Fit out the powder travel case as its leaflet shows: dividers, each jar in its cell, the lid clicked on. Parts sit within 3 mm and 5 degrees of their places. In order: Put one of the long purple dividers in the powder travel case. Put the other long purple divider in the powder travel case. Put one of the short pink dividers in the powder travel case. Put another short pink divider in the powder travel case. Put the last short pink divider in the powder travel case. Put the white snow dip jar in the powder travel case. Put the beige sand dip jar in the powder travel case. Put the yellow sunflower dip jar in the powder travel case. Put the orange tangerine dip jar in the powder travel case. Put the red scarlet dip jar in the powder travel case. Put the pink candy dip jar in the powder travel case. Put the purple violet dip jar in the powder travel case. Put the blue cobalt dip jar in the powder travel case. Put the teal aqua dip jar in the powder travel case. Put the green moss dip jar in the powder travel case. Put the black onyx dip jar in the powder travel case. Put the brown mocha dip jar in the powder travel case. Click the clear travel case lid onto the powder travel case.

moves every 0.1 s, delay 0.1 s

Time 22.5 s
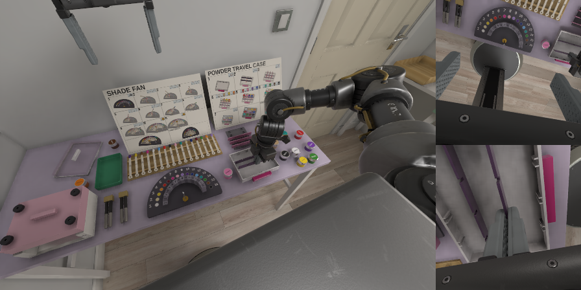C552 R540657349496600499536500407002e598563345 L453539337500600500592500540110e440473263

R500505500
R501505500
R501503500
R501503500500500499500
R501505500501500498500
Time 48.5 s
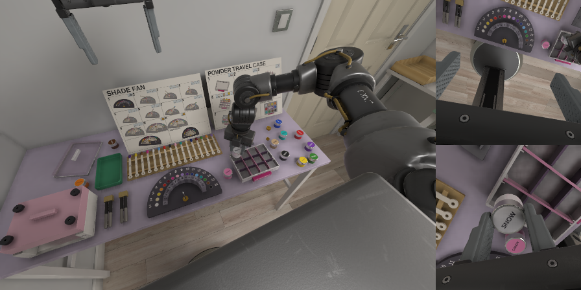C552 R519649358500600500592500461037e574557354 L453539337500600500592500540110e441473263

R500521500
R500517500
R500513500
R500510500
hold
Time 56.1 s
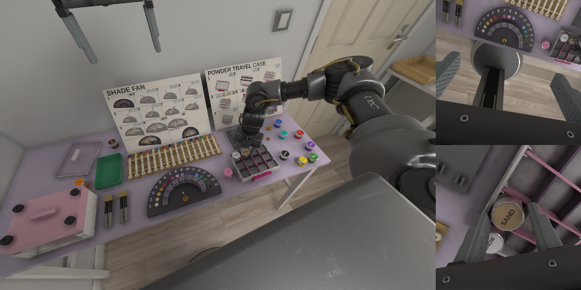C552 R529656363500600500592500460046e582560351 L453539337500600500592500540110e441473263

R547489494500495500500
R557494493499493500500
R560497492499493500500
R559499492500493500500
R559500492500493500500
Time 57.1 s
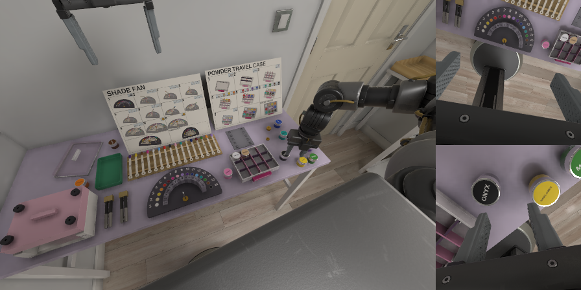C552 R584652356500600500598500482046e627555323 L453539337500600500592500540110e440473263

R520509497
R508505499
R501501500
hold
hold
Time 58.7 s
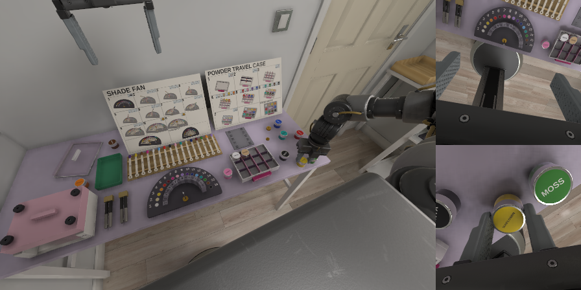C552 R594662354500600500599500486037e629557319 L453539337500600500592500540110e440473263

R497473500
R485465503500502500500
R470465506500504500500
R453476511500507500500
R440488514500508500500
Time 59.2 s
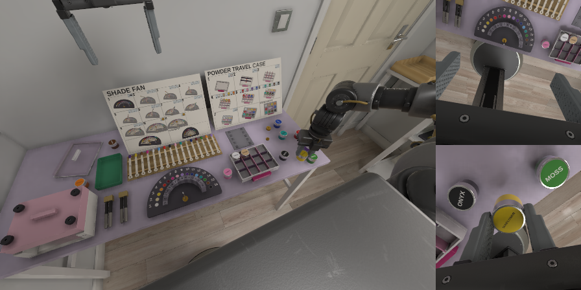C552 R588649355500600501599500483037e629554320 L453539337500600500592500540110e440473263

R435496515499509500500
R436499515499509500500e450497543
R436502515500509500500
R438504513501508500500
R449507510500507500500
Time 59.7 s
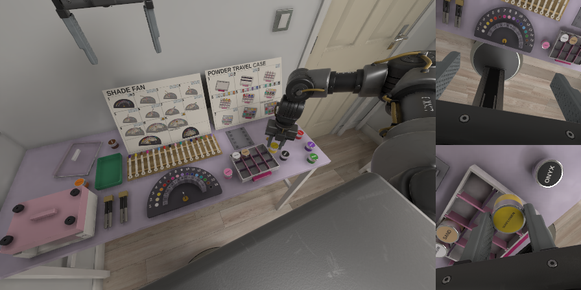C552 R556646363500600500595500468037e606552341 L453539337500600500592500540110e441473263

R465508508500505500500
R481505504
hold
hold
hold
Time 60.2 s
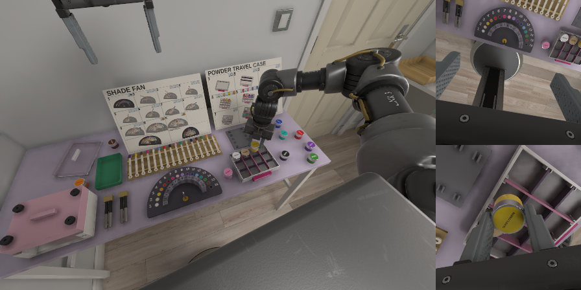C552 R540649366500600500592500461037e591555348 L453539337500600500592500540110e441473263

R500509501
R500518501500501500500
R500520501
R501516501
R500513500
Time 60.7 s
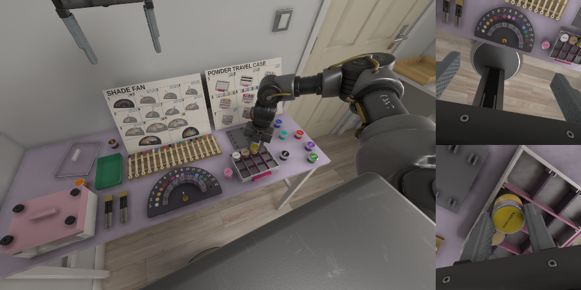C552 R540655367500600500592500460037e590558349 L453539337500600500592500540110e441473263

R500510499
R500505499
hold
hold
hold
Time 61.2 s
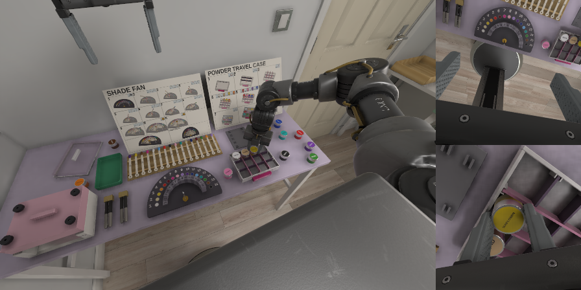C552 R540659367500600500592500460037e590561349 L453539337500600500592500540110e441473263

R500501500500500500510
R500501500500500500509
hold
hold
R500492500 L496507499500495500497
R500480500 L488520498500487500500
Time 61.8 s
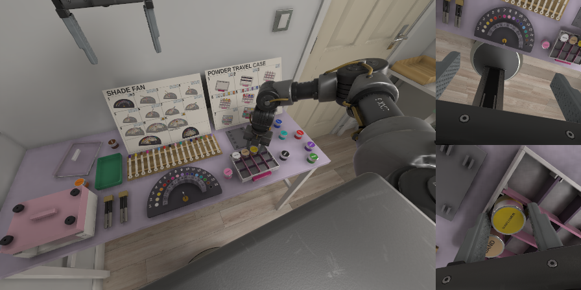C552 R540660367500600500592500460046e590561349 L453539337500600500592500540110e440473263

R498467499 L479535497500477500493
R496458497e504474500 L471547497500468500500
R495452496e503461501 L467553496500463500496
R496448495e499451499 L466555496500462500500
R496452495e498455497 L466555496501461500495e450527518
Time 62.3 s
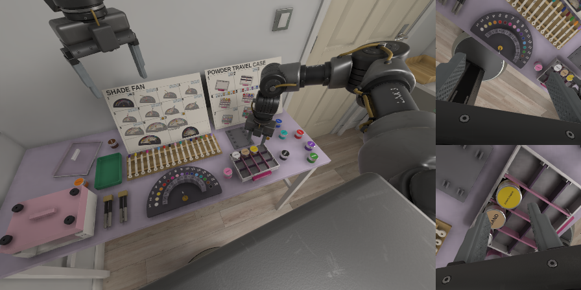C552 R539642366500600500592500460046e592550348 L441558336500600499564500577098e426478268

R497464495e499468496 L465556495500460500500e449537518
R498477497e500478497 L464554496500458500494
R499491499 L464553497500458500500e453540513
R500498500 L463554496500457501495e455544511
L461553495500456501500
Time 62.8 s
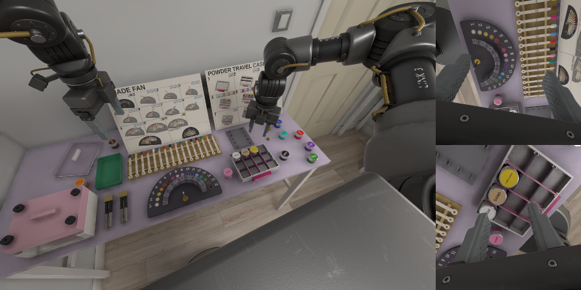C552 R538626364500600500592500460046e591534347 L423588334501600500495500600087e400496277

L460552495500455500494
L460549495501454500500
L459549495501452501494
L458547495500451500500
L458545495500450500494
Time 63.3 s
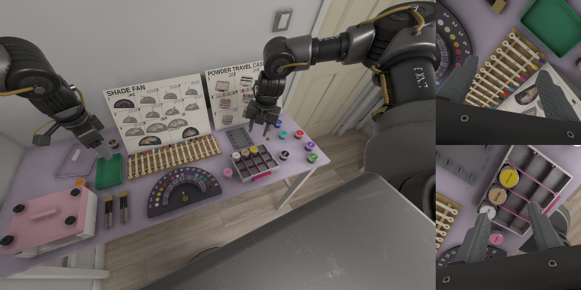C552 R538626364500600500592500460046e591534347 L402615331500600500422500562070e381518279

L457542495500450500500
L457538495501450501494e481533492
L457532495501450501500
L458526495500450500494
L458519495500451500500
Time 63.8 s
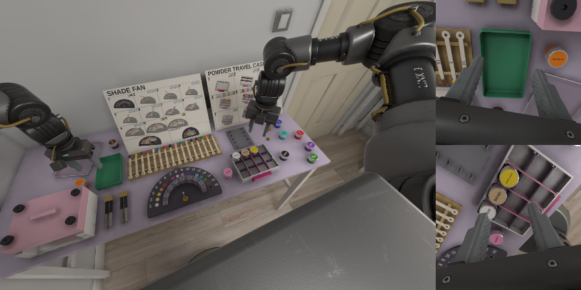C552 R538626364500600500592500460046e591534347 L379637329500600500403500475058e369538275

L458519496500452501494
L460525496500454501500
L469531496500464500500
L482533498501479500500
L494525499501492501500
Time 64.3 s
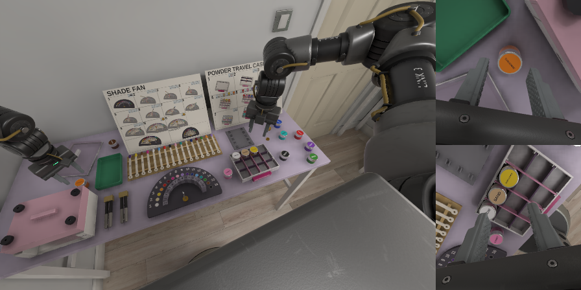C552 R538626364500600500592500460046e591534347 L358650326501600499454500411046e365553272

L499512500
hold
hold
hold
L498503501
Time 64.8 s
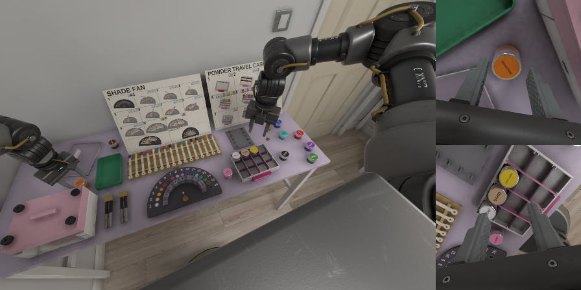C552 R537626364500600500592500460046e591534347 L356656326500600500460500408046e366558272

L497508502
L498511502
L499512501
L500510500
L500507500500500500481
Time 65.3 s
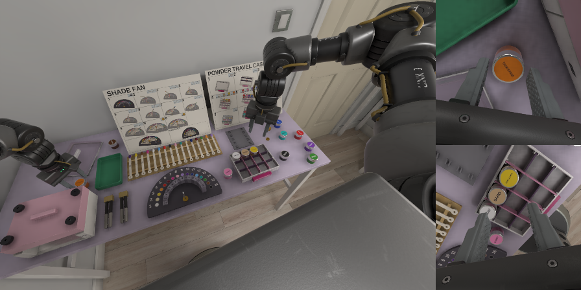C552 R537626364500600500592500460046e591534347 L355660327500600500460500408046e368561274

L500504500
hold
hold
L500499499
L500488499
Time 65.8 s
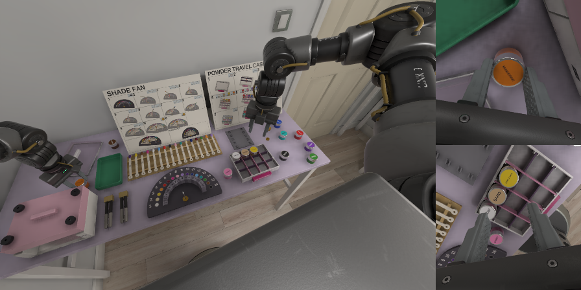C552 R537626364500600500592500460046e591534347 L355662327500600500460500408037e368563274

L500473500
L501456500
L505447499e492461492
L514444496
L526449493
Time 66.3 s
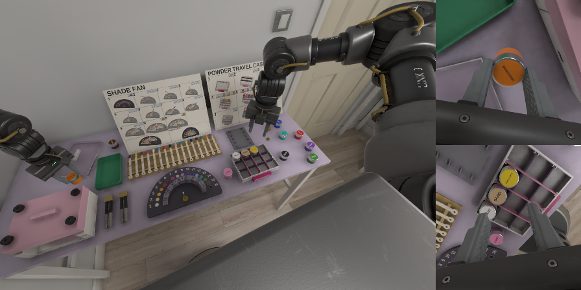C552 R538626364500600500592500460046e591534347 L356646327500600501460500408037e365551271

L542466490
L556487487
L561503485
L561511486
L562513486e509507513
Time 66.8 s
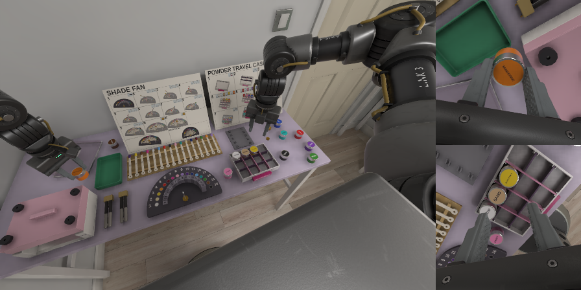C552 R537625364500600500592500460046e591534347 L379632321499600501460500408037e362540267

L562511486e515503518
L562503485e520493521
L559496485e523491522
L548491489e520492518
L534493491e515496513
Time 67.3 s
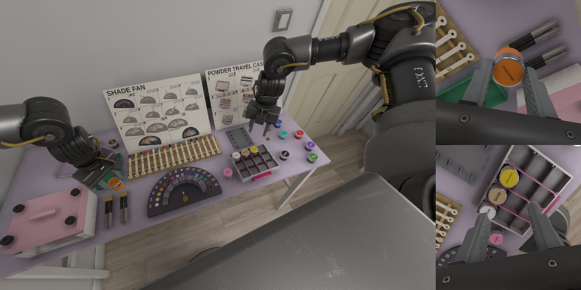C552 R537626364500600500592500460046e591534347 L411635314499600501460500408037e371541276

L518496495
hold
L500500500
hold
hold
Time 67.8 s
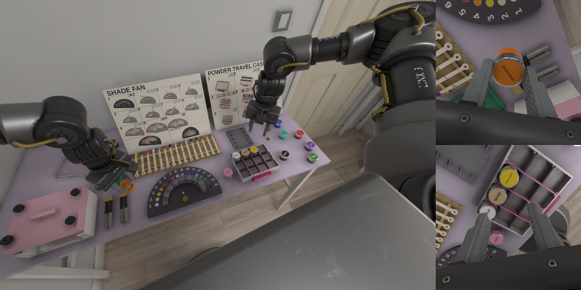C552 R538625364500600500592500460046e591534347 L420633311500600500460500408037e375539280

hold
B500500498
B500500491
B500500481
B500500470
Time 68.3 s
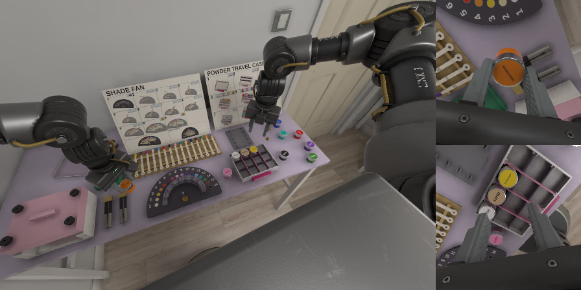C552 R538625364500600500592500460046e591534347 L420633311500600500460500408037e375539280

R502500500 L502500501 B500500461
R503500500 B500500452
B500500444
R501500499 L501499500 B500500437
B499500431
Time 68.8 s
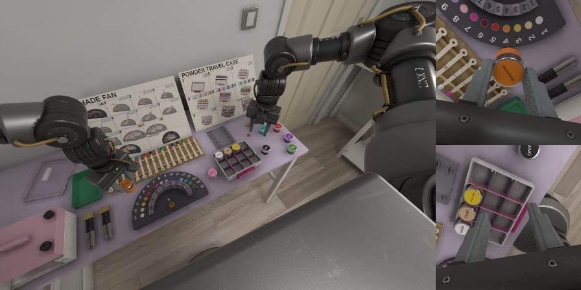C552 R538625364500600500592500460046e592534347 L420634312500600500460500408037e375540280

B499500425
B499500422
L501500500500501500500 B500500419
R501500500 B500500418
B499500417
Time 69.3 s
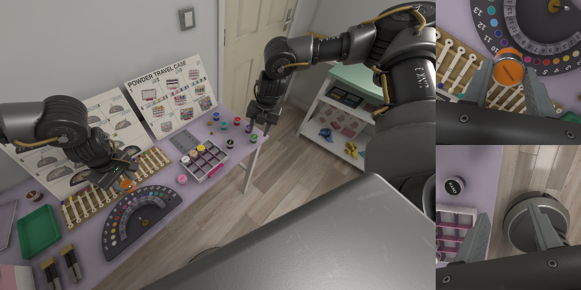C552 R538626364500600500592500460046e592534347 L420633312500600500459500409037e375539280

L500499499 B499500418
B499500421
B499500424
B499500430
B500500436
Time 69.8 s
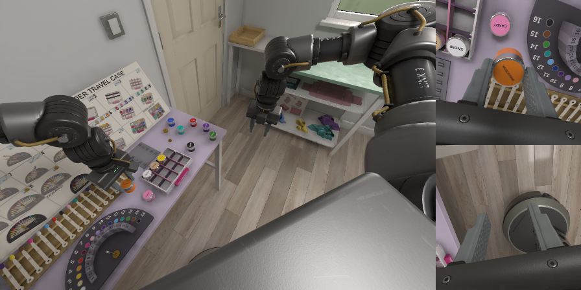C552 R538626364500600500592500460046e592534347 L421633312500600500459500409037e375539280

B500500442
R499500500 B499499451
R498499499 L499500499 B499499460
R498499499 B500499469
B500499479
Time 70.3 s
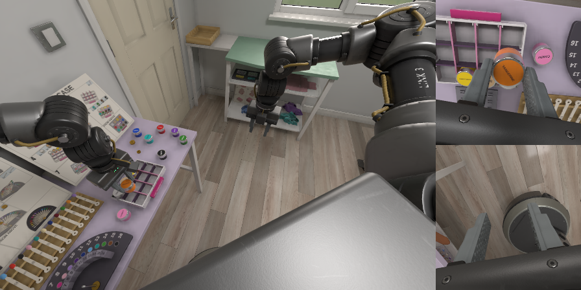C552 R538626364500600500592500460046e591534347 L420633312500600500459500409037e375539280

L498500500500499500500 B499499490
R498500500 L498500499 B504499498
B516499500
R499500501 B532500502
B545500508
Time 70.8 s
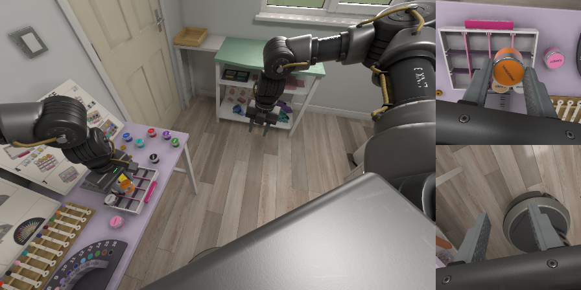C552 R537625365500600501592500460046e591534349 L420633312500600501460501408037e374540282

B555501508
B557501506
B555501506
B545501504
B533501504
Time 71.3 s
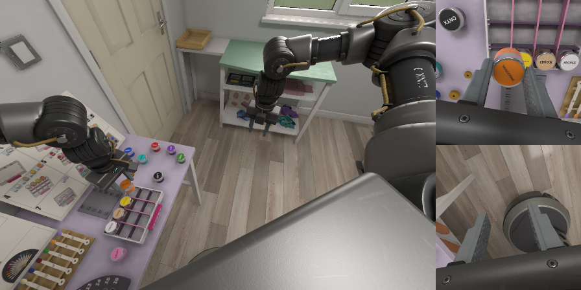C553 R538626364500600500592500460046e592534346 L420634311500600500460500408037e375539279

B517501503
B505501507
B500501516
B499501530
R498500500 B499501545
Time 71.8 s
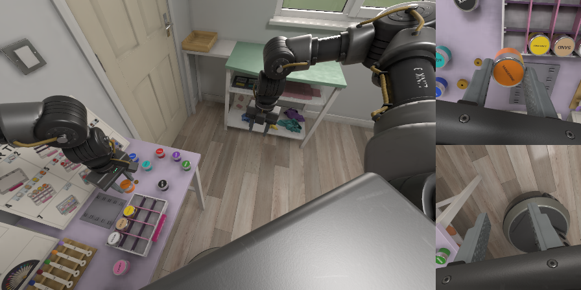C552 R537626364500600500592500460046e591534347 L420633311500600500460500408037e374539280

R497501502500499500500 L497502501 B500501558
R497500501 B500501567
B500501572
R499498498 B500501574
B500501570
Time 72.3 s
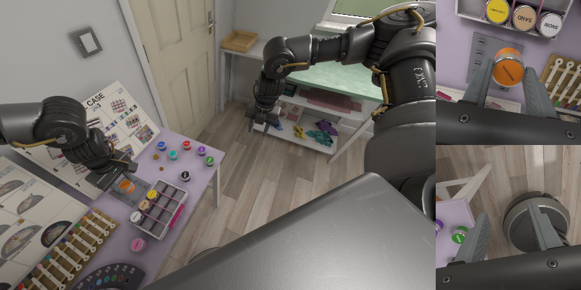C552 R537626364500600500592500461046e591534347 L420634311500600500460500408037e375540279

L501499500 B500501566
B500501557
R501500500 B500501545
B500501530
R503500499 L502499500 B500501514
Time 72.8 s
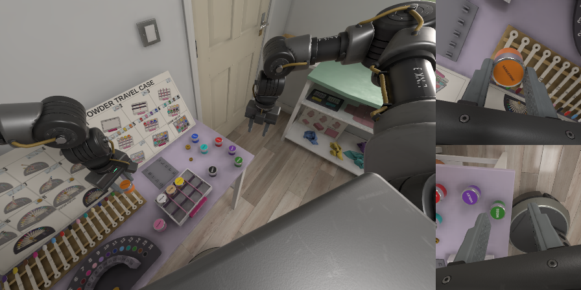C552 R537625364500600500592500461046e591534347 L420633311500600500460500408037e375539280

hold
hold
L501500501
hold
hold
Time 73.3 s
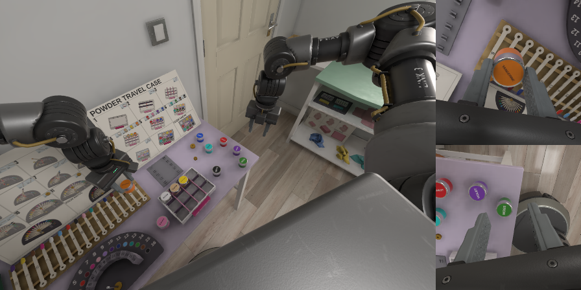C552 R537626364500600500592500461046e591534347 L420633311500600500460500408037e374539280

R500500500500501500500
R501500500
hold
hold
hold
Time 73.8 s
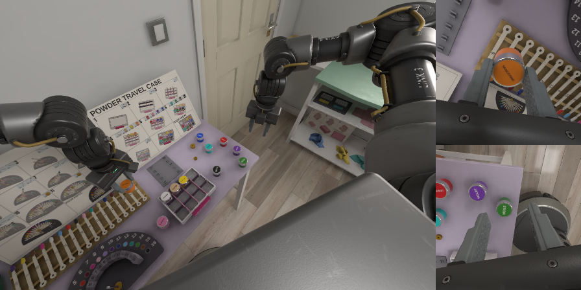C552 R537626364500600500592500460046e591534347 L420633311500600500460500408037e375540280

L507502504500512500500 B500500500
L517505509500525500500
L526507513500538500500
L531508516500546500500
L533509517500550500500e534499522
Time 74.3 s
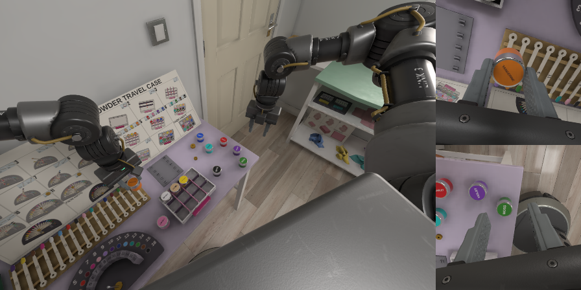C552 R538625364500600500592500460046e592534347 L426635315500600500433500426037e381540285

L533510517501551500500e536499521
L532509517501551500500e534498518
L533509517500551500500e536499517
L533509517500551500500e539500516
L532509517500550500500e539500514
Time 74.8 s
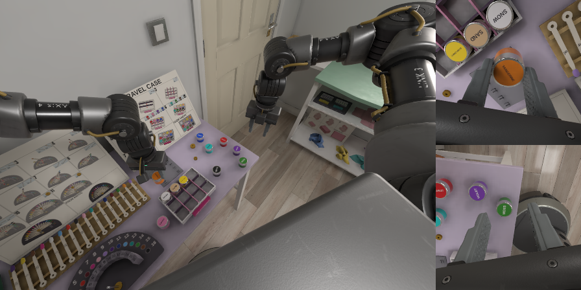C552 R538625364500600500592500460046e592534347 L444640324500600500401500511037e400540296

L532509517501551499500e540500512
L533510517500551499500
L533509517501551500500e539509509
L531509516501549500500e531516507
L526510514500541500500e526518505
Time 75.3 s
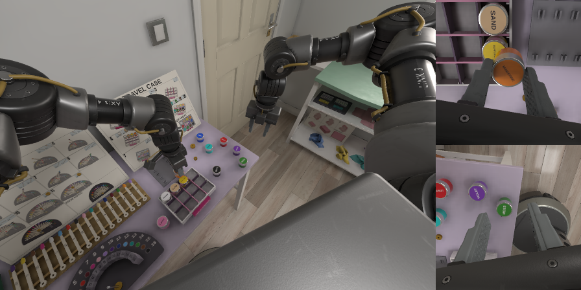C552 R538626364500600500592500460046e591535347 L461646333500600500449500586037e421542302

L518510510500529500500e519517503
L509506505500515500500e510511501
hold
L500500499500501500500
hold
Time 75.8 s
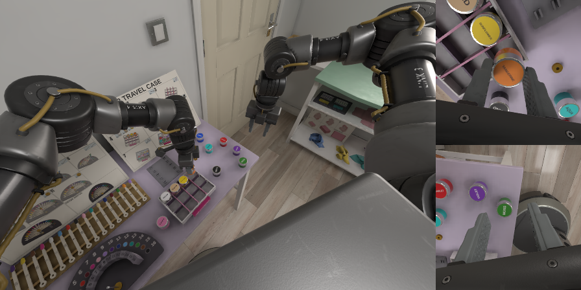C552 R537626364500600500592500460046e591534347 L470649337500600500492500600037e429548303

hold
L500501498
L501504497501500499500
L500509497
L500513499
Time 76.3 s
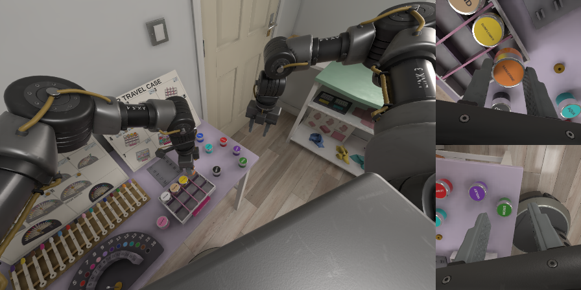C552 R537626364500600500592500460046e591534347 L470650337500600500492500600037e429549303

L500516500
L500516500e502516501
L500514500e500517500
L499510500e499514500
Le499508500
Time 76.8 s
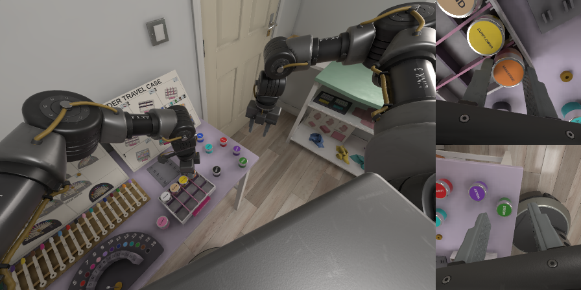C552 R537626364500600500592500460046e591534347 L470658337500600500492500600037e429556303

hold
hold
hold
L500502500500500500510
L500502500500500500509
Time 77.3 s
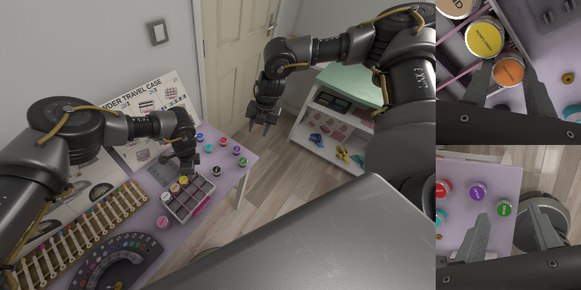C552 R537626364500600500592500460046e591535347 L470659337500600500492500600037e429558303

hold
hold
R499501501500499500500 L500497500
R491508505500495500500 L500486499
R481517510500490500500 L496476498
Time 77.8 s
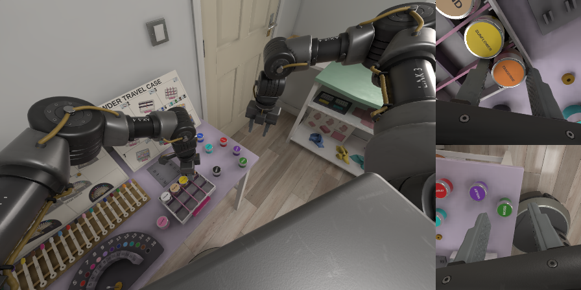C552 R537626365500600500592500461046e591535347 L470659337500600500492500600046e429558303

R471526517500485500500 L480475491500498500500
R463533522500480500500 L462479484499495500500
R457534525500477499500 L449483478499493500500
R454531526501476500500 L444485475500492500500
R456529525501477500500 L443485473500492500500
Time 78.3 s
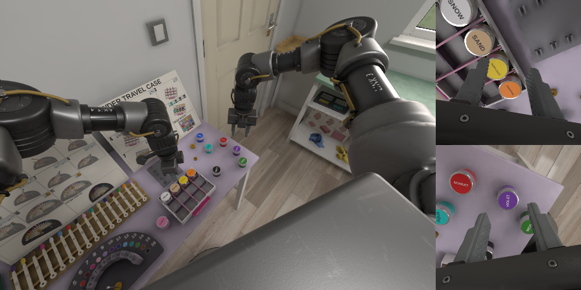C552 R519641375500600499600499493046e572542354 L454647329500600501485499599046e413548300

R460530523501478501500 L444485473499492500500
R473529516501485501500 L445486474499492500500
R487526508501492500500 L444486474499491500500
R496515503 L444485474499492500500e451486464
Re497500500 L444485474500492500500e455484461
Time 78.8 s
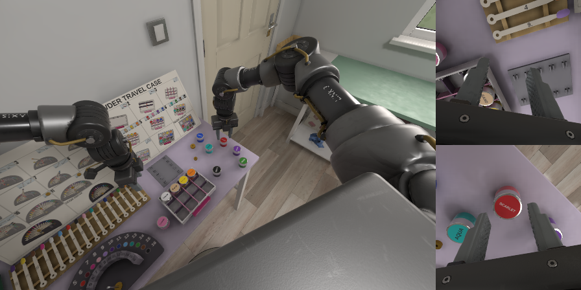C552 R505656383501600499598500521046e549553355 L424640316500600501470500595046e383541286

L445485474500492500500
L445486474499492500500
L444486474499492500500
R500501500 L443486474499492500500
L444486474500492500500
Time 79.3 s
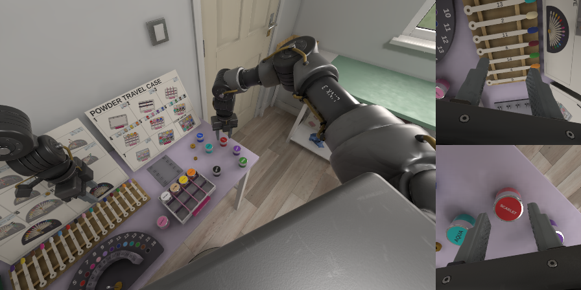C552 R505656384500600500598500520046e548553356 L394632302501600500456500590046e361535264

L448487476500492500500e477493454
L456488480500493501500e485492464
L468491485499495501500
L484496492
L495499498
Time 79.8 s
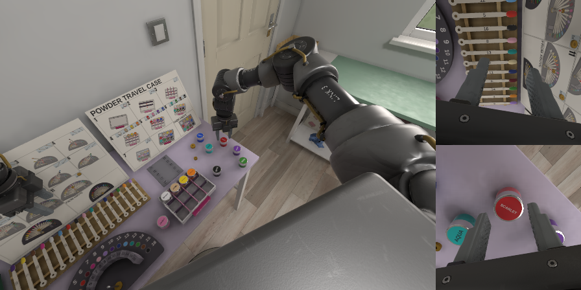C552 R505656384500600500598500520046e548553356 L372626292501600500446500584046e349531242

hold
hold
R500508500
R500517500500500501500
R500517500
